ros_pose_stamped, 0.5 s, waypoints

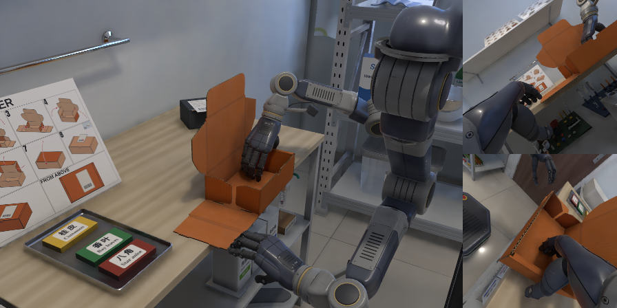R 459 -77 784, 10 -14 -99, -1 99 -14, 82, tips 14 -3 124, 21 94 125, 4 94 125, -13 95 122, -27 95 107. L 313 275 757, 75 -17 -64, -62 14 -77, 63, tips 15 -8 124, 21 -86 126, 4 -86 125, -13 -87 122, -28 -89 109. Base. Camera -22 971 1372, 44 -79 -43, -87 -50 2
right_pose: {position: {x: 0.4585, y: -0.0769, z: 0.7843}, orientation: {x: -0.011, y: 0.996, z: -0.069, w: 0.049}}
right_gripper: {position: 0.0825}
right_thumb: {thumb_x: 0.0143, thumb_y: -0.0033, thumb_z: 0.1242}
right_index: {index_x: 0.0210, index_y: 0.0941, index_z: 0.1254}
right_middle: {middle_x: 0.0038, middle_y: 0.0942, middle_z: 0.1254}
right_ring: {ring_x: -0.0128, ring_y: 0.0951, ring_z: 0.1217}
right_little: {little_x: -0.0275, little_y: 0.0955, little_z: 0.1068}
left_pose: {position: {x: 0.3134, y: 0.2747, z: 0.7572}, orientation: {x: -0.565, y: 0.708, z: -0.330, w: 0.265}}
left_gripper: {position: 0.0634}
left_thumb: {thumb_x: 0.0152, thumb_y: -0.0078, thumb_z: 0.1244}
left_index: {index_x: 0.0209, index_y: -0.0860, index_z: 0.1257}
left_middle: {middle_x: 0.0042, middle_y: -0.0864, middle_z: 0.1252}
left_ring: {ring_x: -0.0125, ring_y: -0.0872, ring_z: 0.1218}
left_little: {little_x: -0.0275, little_y: -0.0891, little_z: 0.1092}
base: {forward: 0.0000, left: 0.0000, turn_left: 0.000}

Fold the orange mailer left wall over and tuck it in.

right_pose: {position: {x: 0.4577, y: -0.0766, z: 0.7772}, orientation: {x: -0.011, y: 0.996, z: -0.075, w: 0.049}}
right_gripper: {position: 0.0774}
right_thumb: {thumb_x: 0.0159, thumb_y: 0.0029, thumb_z: 0.1243}
right_index: {index_x: 0.0214, index_y: 0.0940, index_z: 0.1255}
right_middle: {middle_x: 0.0037, middle_y: 0.0944, middle_z: 0.1254}
right_ring: {ring_x: -0.0127, ring_y: 0.0953, ring_z: 0.1213}
right_little: {little_x: -0.0274, little_y: 0.0957, little_z: 0.1071}
left_pose: {position: {x: 0.3421, y: 0.2677, z: 0.7040}, orientation: {x: -0.575, y: 0.684, z: -0.343, w: 0.287}}
left_gripper: {position: 0.0635}
left_thumb: {thumb_x: 0.0154, thumb_y: -0.0075, thumb_z: 0.1244}
left_index: {index_x: 0.0209, index_y: -0.0858, index_z: 0.1257}
left_middle: {middle_x: 0.0041, middle_y: -0.0862, middle_z: 0.1252}
left_ring: {ring_x: -0.0126, ring_y: -0.0870, ring_z: 0.1217}
left_little: {little_x: -0.0275, little_y: -0.0893, little_z: 0.1095}
base: {forward: 0.0001, left: -0.0001, turn_left: 0.000}
